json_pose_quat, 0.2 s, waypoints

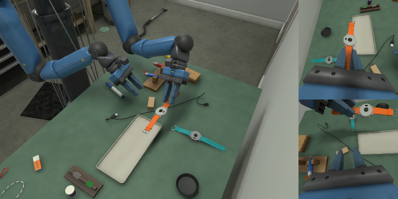R 447 106 118, 65 35 -67, 48 -88 0, 32. L 590 151 146, 38 -61 -70, -93 -24 -29, 21. Base. Camera 989 -245 765, -54 41 -74, 61 80 0
{"right": {"position": [0.447, 0.106, 0.118], "rotation": [0.101, -0.887, -0.225, -0.391], "gripper": 0.032}, "left": {"position": [0.590, 0.151, 0.146], "rotation": [0.114, 0.694, -0.605, 0.373], "gripper": 0.021}, "base": [0.000, 0.000, 0.000]}

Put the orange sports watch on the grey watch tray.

{"right": {"position": [0.428, 0.076, 0.118], "rotation": [0.093, -0.893, -0.217, -0.383]}, "left": {"position": [0.587, 0.105, 0.125], "rotation": [0.159, 0.722, -0.571, 0.358], "gripper": 0.015}}
